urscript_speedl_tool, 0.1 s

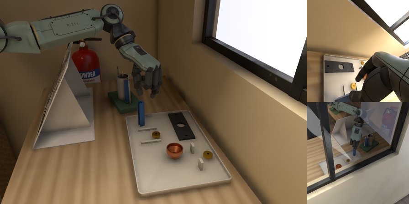R -25 354 702, -3 99 -10, 86 -3 -51, 15, tips 20 32 148, 21 81 150, 8 53 90, -13 48 80. Camera 1289, 0 49 87, 100 0 0

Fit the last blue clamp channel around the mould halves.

speedl(in_tool([-0.033, -0.024, -0.001, 0.21, 0.09, 1.08]), a=5)
rq_move(222)
set_thumb([0.000, 0.000, 0.000])
set_index([0.000, 0.000, 0.000])
set_middle([0.000, 0.000, 0.000])
set_ring([0.000, 0.000, 0.000])
